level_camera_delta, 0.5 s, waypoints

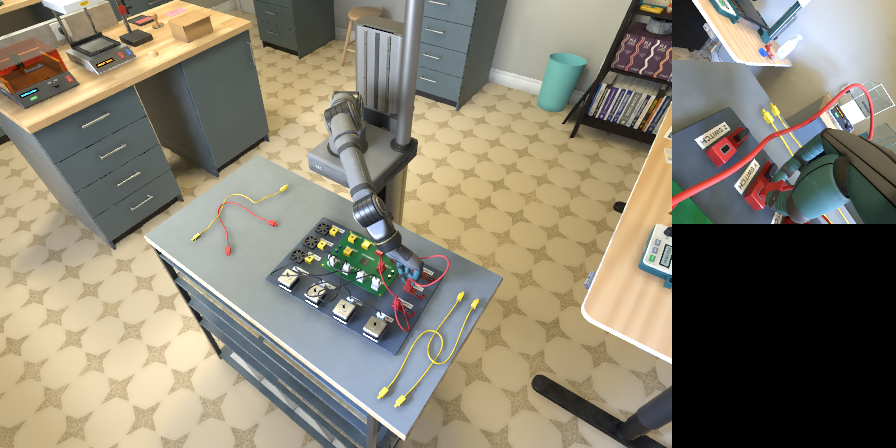R 141 854 590, 1 99 -14, 83 -9 -55, 2, tips 11 30 104, 13 51 105, 6 37 53. Base. Camera 1758, -4 73 68, 100 5 0

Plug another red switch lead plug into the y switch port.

R502502502501496499498t504519493i503481492m500500500 B500499500
